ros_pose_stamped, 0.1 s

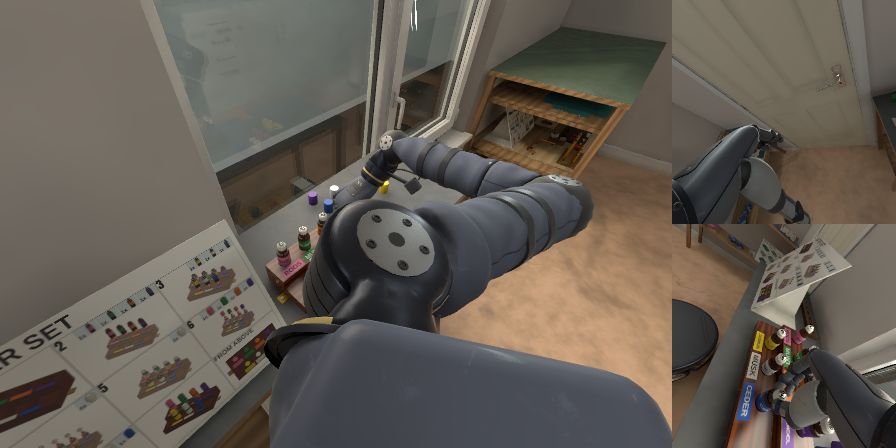R 140 -564 97, 1 -1 -100, 77 64 0, 10, tips 15 32 124, 21 57 126, 4 57 124, -10 43 56, -22 42 51. L 439 324 474, 0 0 -100, -100 0 0, 96, tips 15 12 123, 21 -106 124, 4 -106 125, -13 -107 122, -28 -104 102. Base. Head -77 46. Camera 67 -73 625, 16 -68 -72, -97 -22 0
right_pose: {position: {x: 0.1403, y: -0.5644, z: 0.0969}, orientation: {x: 0.426, y: 0.905, z: -0.002, w: 0.005}}
right_gripper: {position: 0.0098}
right_thumb: {thumb_x: 0.0147, thumb_y: 0.0321, thumb_z: 0.1241}
right_index: {index_x: 0.0214, index_y: 0.0571, index_z: 0.1259}
right_middle: {middle_x: 0.0042, middle_y: 0.0566, middle_z: 0.1240}
right_ring: {ring_x: -0.0101, ring_y: 0.0426, ring_z: 0.0557}
right_little: {little_x: -0.0216, little_y: 0.0416, little_z: 0.0508}
left_pose: {position: {x: 0.4389, y: 0.3245, z: 0.4744}, orientation: {x: 0.707, y: -0.707, z: 0.002, w: 0.001}}
left_gripper: {position: 0.0960}
left_thumb: {thumb_x: 0.0151, thumb_y: 0.0120, thumb_z: 0.1231}
left_index: {index_x: 0.0211, index_y: -0.1057, index_z: 0.1242}
left_middle: {middle_x: 0.0040, middle_y: -0.1062, middle_z: 0.1253}
left_ring: {ring_x: -0.0125, ring_y: -0.1069, ring_z: 0.1215}
left_little: {little_x: -0.0281, little_y: -0.1044, little_z: 0.1022}
base: {forward: 0.0000, left: 0.0000, turn_left: 0.000}
head: {pan: -1.345, tilt: 0.804}

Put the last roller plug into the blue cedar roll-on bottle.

right_pose: {position: {x: 0.1385, y: -0.5664, z: 0.0837}, orientation: {x: 0.426, y: 0.905, z: -0.003, w: -0.001}}
right_gripper: {position: 0.0000}
right_thumb: {thumb_x: 0.0187, thumb_y: 0.0662, thumb_z: 0.1091}
right_index: {index_x: 0.0202, index_y: 0.0375, index_z: 0.1171}
right_middle: {middle_x: 0.0052, middle_y: 0.0427, middle_z: 0.1172}
right_ring: {ring_x: -0.0102, ring_y: 0.0429, ring_z: 0.0553}
right_little: {little_x: -0.0209, little_y: 0.0407, little_z: 0.0516}
left_pose: {position: {x: 0.4404, y: 0.3201, z: 0.4752}, orientation: {x: 0.707, y: -0.707, z: 0.000, w: 0.000}}
head: {pan: -1.344, tilt: 0.804}
